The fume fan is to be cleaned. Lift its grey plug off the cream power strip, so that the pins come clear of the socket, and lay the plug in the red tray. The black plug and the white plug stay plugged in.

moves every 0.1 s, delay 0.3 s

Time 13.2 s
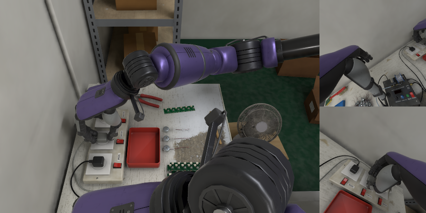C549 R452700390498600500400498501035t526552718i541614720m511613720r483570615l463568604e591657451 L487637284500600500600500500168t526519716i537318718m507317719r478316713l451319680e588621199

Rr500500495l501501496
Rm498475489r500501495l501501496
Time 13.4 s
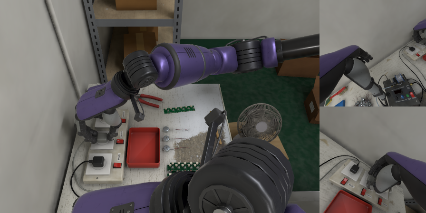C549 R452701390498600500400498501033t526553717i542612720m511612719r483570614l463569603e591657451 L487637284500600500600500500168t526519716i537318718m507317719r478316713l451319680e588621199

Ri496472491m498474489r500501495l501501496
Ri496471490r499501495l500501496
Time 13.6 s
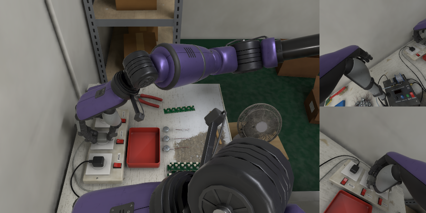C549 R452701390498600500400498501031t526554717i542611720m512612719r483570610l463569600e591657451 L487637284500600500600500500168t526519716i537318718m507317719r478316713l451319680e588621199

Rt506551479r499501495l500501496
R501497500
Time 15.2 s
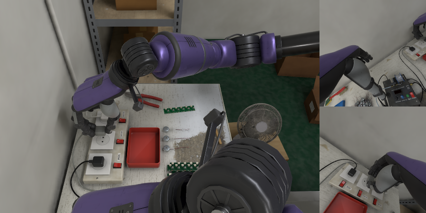C549 R452689390498600500400498501031t526554717i543611720m512611720r482575598l461573589e589651452 L487637284500600500600500500168t526519716i537318718m507317719r478316713l451319680e588621199

R501499500
hold
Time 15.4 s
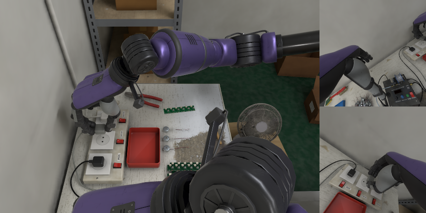C549 R452687390498600500400498501031t526554717i543611720m512611720r482575598l461573589e589650452 L487637284500600500600500500168t526519716i537318718m507317719r478316713l451319680e588621199

hold
R501498500
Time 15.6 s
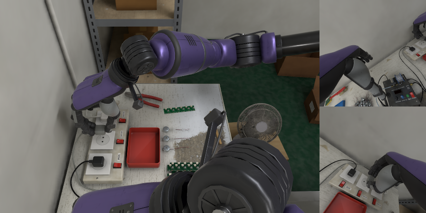C549 R452688390499600500400499501031t526554717i543611720m512611720r482575598l461573589e589651452 L487637284500600500600500500168t526519716i537318718m507317719r478316713l451319680e588621199

R501498500
hold
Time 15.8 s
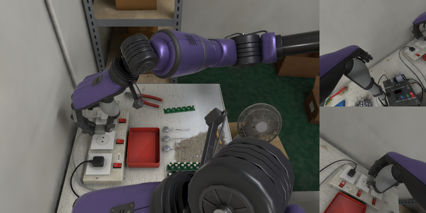C549 R452687390498600500400498501031t526554717i543611720m512611720r482575598l461573589e588650452 L487637284500600500600500500168t526519716i537318718m507317719r478316713l451319680e588621199

hold
hold
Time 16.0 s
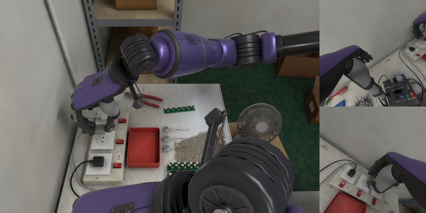C549 R452687390498600500400498501031t526554717i543611720m512611720r482575598l461573589e588650452 L487637284500600500600500500168t526519716i537318718m507317719r478316713l451319680e588621199

hold
R514498498
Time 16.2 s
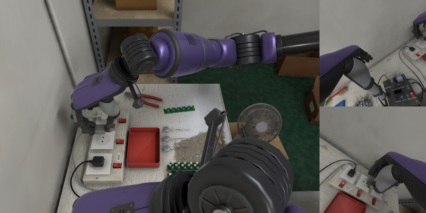C549 R452687390498600500400498501031t526554717i543611720m512611720r482575598l461573589e588650452 L487637284500600500600500500168t526519716i537318718m507317719r478316713l451319680e588621199

R527498497
R537498495
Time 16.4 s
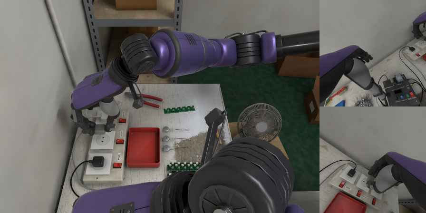C549 R452687390498600500400498501031t526554717i543611720m512611720r482575598l461573589e588650452 L487637284500600500600500500168t526519716i537318718m507317719r478316713l451319680e588621199

R542499495
R545500493e509513509
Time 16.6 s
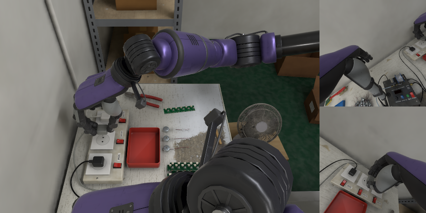C549 R456687390498600500400498501031t526554717i543611720m512611720r482575598l461573589e589651453 L487637284500600500600500500168t526519716i537318718m507317719r478316713l451319680e588621199

R546501494e508510508
R545503494e507510505
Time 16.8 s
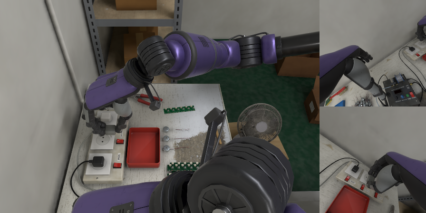C549 R464687389495600500400495501031t526554717i543611720m512611720r482575598l461573589e592657457 L487637285500600500600500500168t526519716i537318718m507317719r478316713l451319680e588621199

R542508494e507511503
R532519496
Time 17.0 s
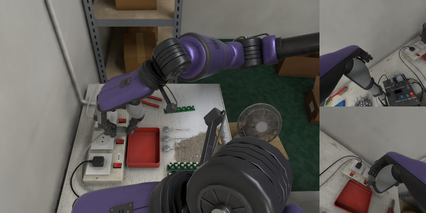C549 R474687387494600500400494502031t526554717i543611720m512611720r482575598l461573589e596661462 L487637284500600500600500500168t526519716i537318718m507317719r478316713l451319680e588621199

R521528497
R511530498
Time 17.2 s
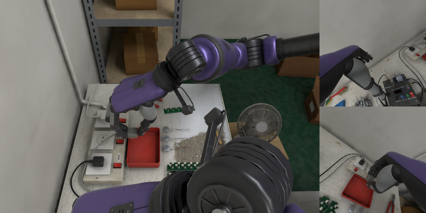C549 R484688386494600500400494502031t526554717i543611720m512611720r482575598l461573589e600665466 L487637284500600500600500500168t526519716i537318718m507317719r478316713l451319680e588621199

R504526500
R502519500
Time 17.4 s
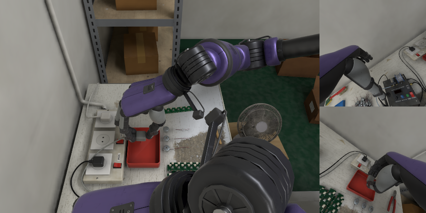C549 R490692385495600500400495501031t526554717i543611720m512611720r482575598l461573589e603669468 L487637284500600500600500500168t526519716i537318718m507317719r478316713l451319680e588621199

R502513500
R501506500
